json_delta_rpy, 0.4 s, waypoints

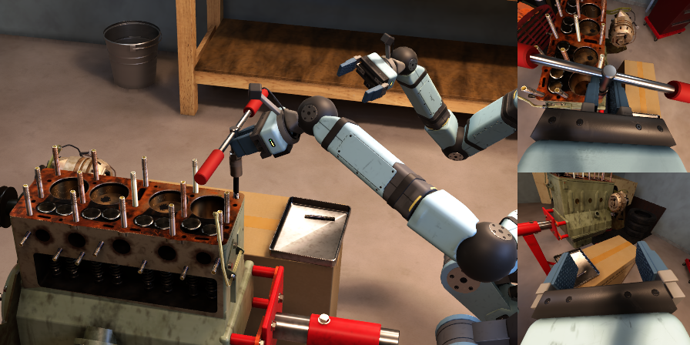R 571 -180 987, 66 75 -7, 72 -61 33, 94. L 747 407 1132, 86 -5 -50, -6 -100 0, 17. Camera 440 1823 2032, 16 -82 -56, -98 -20 2

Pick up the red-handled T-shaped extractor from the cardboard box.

{"right": {"position": {"x": -0.1, "y": -0.1, "z": 0.1}}, "left": {"position": {"x": 0.3, "y": -0.9, "z": 0.0}, "grip": 0.38}}
